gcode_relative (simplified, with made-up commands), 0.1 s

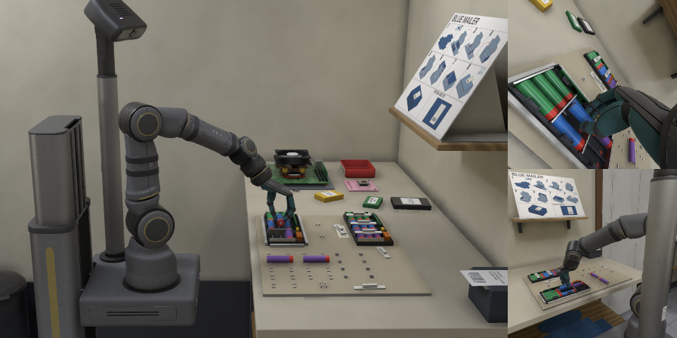R 400 146 52, 0 -11 -99, 100 1 0, 12, tips 13 28 105, 20 53 105, 5 52 106. Base. Camera 264 -1561 668, 3 96 -27, 100 -3 1

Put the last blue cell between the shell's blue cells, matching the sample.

G91 G1 X0.1 Y0.1 Z-1.9 A-0.1 B0.0 C0.5 S0.0
